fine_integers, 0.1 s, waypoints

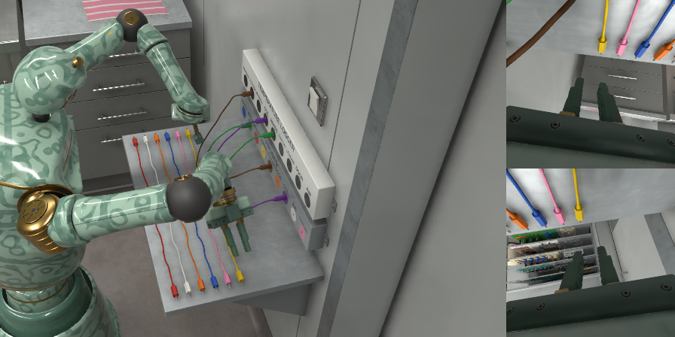R 524 -261 95, 16 -71 -69, 98 20 2, 22. L 519 288 93, 13 71 -69, -98 19 0, 22. Base. Camera 220 -1159 1269, 24 68 -69, 96 -29 5
52396,-26087,9516,15433,18684,-6408,2246,51882,28810,9349,-15570,18804,6628,2247,0,0,0

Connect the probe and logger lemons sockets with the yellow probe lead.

52125,-27204,6280,16779,17863,-7041,2247,51549,29429,5781,-16909,17901,7204,2247,-15,3,2
